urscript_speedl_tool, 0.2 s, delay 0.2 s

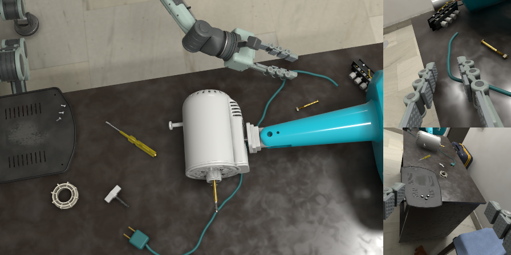R -849 1013 459, 91 31 -26, -20 -21 -96, 116. L 182 1291 593, 88 47 -8, -9 0 -100, 34. Camera 1976, -4 95 32, 100 4 0

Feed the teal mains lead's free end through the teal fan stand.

speedl(in_tool([0.000, 0.000, 0.000, 0.00, 0.00, 0.00]), a=5) # right
rq_move(0) # right
speedl(in_tool([-0.025, -0.002, 0.037, 0.00, 0.00, 0.00]), a=5) # left
rq_move(180) # left
